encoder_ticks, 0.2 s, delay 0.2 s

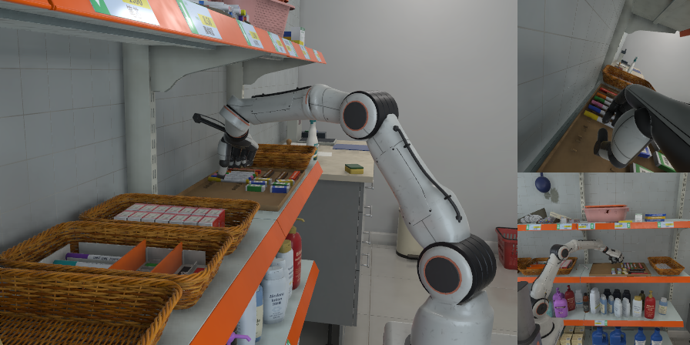R joints 32 31 67 -57 55 66, 690 -511 36, 28 -18 -94, 2 -98 19, 3, tips 24 49 154, 25 85 157, 9 62 105, -14 57 94, -30 55 85. Torso joints 404. Base. Camera 227 1009 357, 22 -96 -19, -97 -23 1
2413,2406,2814,1396,2671,2804,3,24,49,154,25,85,157,9,62,105,-14,57,94,-30,55,85,404,0,0,2048

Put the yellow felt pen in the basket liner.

2450,2448,2771,1420,2629,2791,3,24,49,154,25,84,156,9,62,105,-14,57,94,-30,55,85,404,0,0,2048
